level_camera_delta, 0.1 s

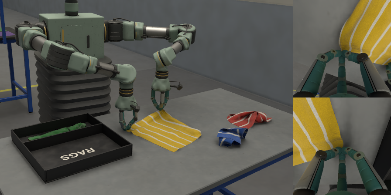R -67 638 1375, 0 100 1, -100 1 -6, 0, tips 0 -10 148, 6 2 149, -6 4 149. L 88 601 1531, 0 100 0, 15 0 -99, 0, tips 0 7 146, 6 -6 147, -6 -4 147. Base. Camera 655, 1 34 94, 100 -4 0

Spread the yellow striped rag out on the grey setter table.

R500504499500500500514t500523487i474486478m525485478 L501500500500500500533t500475483i470519473m530518473 B500500500
